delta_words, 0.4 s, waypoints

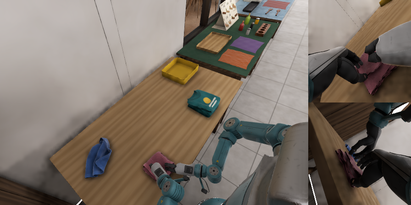R 33 883 295, -55 75 37, -80 -60 1, 46, tips 15 17 124, 21 77 125, 4 77 126. L -42 866 267, -10 99 14, 57 17 -80, 30, tips 15 -24 124, 22 -70 126, 4 -68 126. Base. Camera 1719, -5 75 66, 100 7 0

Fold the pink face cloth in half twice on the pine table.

R right 0 tipaway 0 open 1t501499500m500500500 L left 7 down 4 away 4 tipnear 5 ccw 1 tipright 6 close 1t500500500i499501500m500500500
